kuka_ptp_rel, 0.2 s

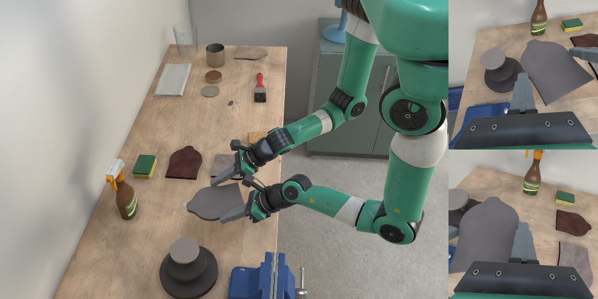R joints -32 -5 94 -30 -45 -141, 390 -58 1035, 77 6 -63, 10 -100 2, 0. L joints -30 -14 102 -26 -43 -146, 352 77 1035, 76 -10 -64, -14 -99 -1, 0. Torso joints 538. Base. Camera 268 766 1954, 8 -72 -69, -100 -5 -5

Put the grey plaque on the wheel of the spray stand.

R: PTP_REL {A1 -1.04, A2 6.68, A3 -8.10, A4 2.34, A5 2.75, A6 -3.29}
L: PTP_REL {A1 6.76, A2 0.66, A3 -1.02, A4 2.37, A5 1.74, A6 -3.22}
